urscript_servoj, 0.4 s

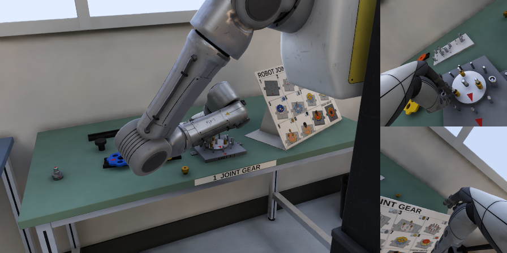R joints 47 89 -38 114 -108 66 -137, 559 -359 354, 0 0 -100, 100 0 0, 104, tips 9 -10 133, 25 112 135, 7 113 135, -11 113 131. L joints 14 37 -61 121 -10 -89 84, 481 175 45, 5 2 -100, -96 -26 -6, 4, tips 17 -39 134, 26 -58 135, 7 -60 135, -11 -47 60. Torso joints 882. Base. Camera -458 552 514, 88 -30 -37, -35 -94 -5
servoj([0.8200, 1.5480, -0.6614, 1.9953, -1.8787, 1.1451, -2.3966]) # right
rq_move(0) # right
set_thumb([0.009, -0.010, 0.133]) # right
set_index([0.025, 0.112, 0.135]) # right
set_middle([0.007, 0.113, 0.135]) # right
set_ring([-0.011, 0.113, 0.131]) # right
servoj([0.2523, 0.6528, -1.0631, 2.1088, -0.1788, -1.5458, 1.4718]) # left
rq_move(246) # left
set_thumb([0.017, -0.039, 0.134]) # left
set_index([0.026, -0.058, 0.135]) # left
set_middle([0.007, -0.060, 0.135]) # left
set_ring([-0.011, -0.047, 0.060]) # left
set_torso([0.882])
set_base([0.000, 0.000, 0.0000])

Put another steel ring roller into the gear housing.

servoj([0.2482, 0.6518, -1.0650, 2.0993, -0.1838, -1.5351, 1.4748]) # left
rq_move(248) # left
set_thumb([0.017, -0.038, 0.134]) # left
set_index([0.026, -0.059, 0.135]) # left
set_middle([0.007, -0.061, 0.135]) # left
set_ring([-0.011, -0.046, 0.060]) # left
set_base([0.000, 0.000, -0.0004])
